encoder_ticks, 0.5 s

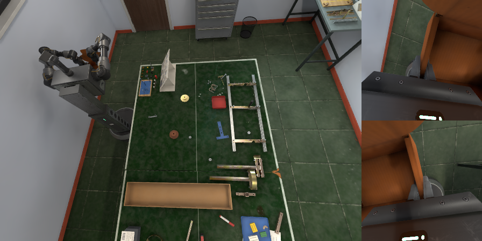R joints 101 7 -115 113 -68 -10 16, 474 -73 163, 21 -1 -98, -4 -100 0, 9. L joints 98 19 -112 117 -71 -13 4, 482 137 164, 21 0 -98, -4 -100 0, 9. Torso joints 758. Base. Camera -993 -989 1584, 38 5 -93, -13 -99 -10
3198,2128,743,3332,1275,1930,2232,9,3168,2263,778,3377,1244,1901,2096,9,758,0,0,2048

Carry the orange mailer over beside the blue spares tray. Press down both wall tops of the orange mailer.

3198,2127,743,3328,1276,1934,2229,5,3168,2265,779,3378,1246,1896,2095,0,758,153,1,2058
